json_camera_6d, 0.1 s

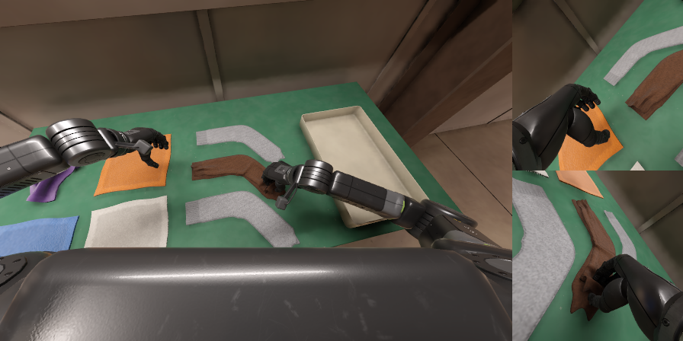R 60 54 620, -1 48 88, -71 -62 34, 25, tips 15 26 124, 21 66 125, 4 66 124, -12 64 121, -28 67 110. L -309 -49 546, 0 48 88, -10 87 -48, 55, tips 15 -12 124, 21 -82 125, 4 -82 125, -13 -82 122, -28 -85 110. Base. Head 0 60. Camera 1406, 0 -48 -88
{"right": {"position": [0.060, 0.054, 0.620], "rotation": [-0.705, 0.620, -0.344, -0.709, -0.620, 0.336], "gripper": 0.025, "thumb": [0.015, 0.026, 0.124], "index": [0.021, 0.066, 0.125], "middle": [0.004, 0.066, 0.124], "ring": [-0.012, 0.064, 0.121], "little": [-0.028, 0.067, 0.110]}, "left": {"position": [-0.309, -0.049, 0.546], "rotation": [0.995, 0.086, -0.049, -0.099, 0.873, -0.477], "gripper": 0.055, "thumb": [0.015, -0.012, 0.124], "index": [0.021, -0.082, 0.125], "middle": [0.004, -0.082, 0.125], "ring": [-0.013, -0.082, 0.122], "little": [-0.028, -0.085, 0.110]}, "base": [0.000, 0.000, 0.000], "head": [0.000, 1.051]}

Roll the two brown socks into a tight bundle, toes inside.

{"right": {"position": [0.059, 0.056, 0.623], "rotation": [-0.705, 0.619, -0.344, -0.709, -0.616, 0.344], "gripper": 0.016, "thumb": [0.015, 0.031, 0.124], "index": [0.021, 0.062, 0.125], "middle": [0.004, 0.062, 0.125], "ring": [-0.012, 0.059, 0.121], "little": [-0.028, 0.061, 0.110]}, "left": {"position": [-0.308, -0.049, 0.546], "rotation": [0.995, 0.086, -0.048, -0.099, 0.873, -0.477], "gripper": 0.055, "thumb": [0.015, -0.012, 0.124], "index": [0.021, -0.082, 0.125], "middle": [0.004, -0.082, 0.125], "ring": [-0.013, -0.082, 0.122], "little": [-0.028, -0.085, 0.110]}, "base": [0.000, 0.000, 0.000], "head": [0.000, 1.051]}
